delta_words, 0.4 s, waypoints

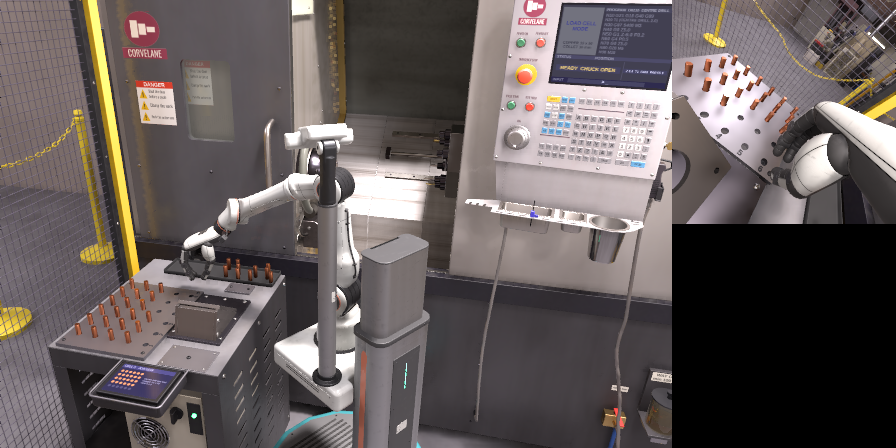R -485 916 1640, -8 100 1, -99 -8 11, 17, tips 21 47 176, 34 86 178, 9 86 178, -14 57 94, -30 56 84. Base. Camera 1863, 0 40 92, 100 -1 0

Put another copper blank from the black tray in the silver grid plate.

R right 98 away 125 ccw 16 open 1t500500500i500500500m500500500r500500499l500500500
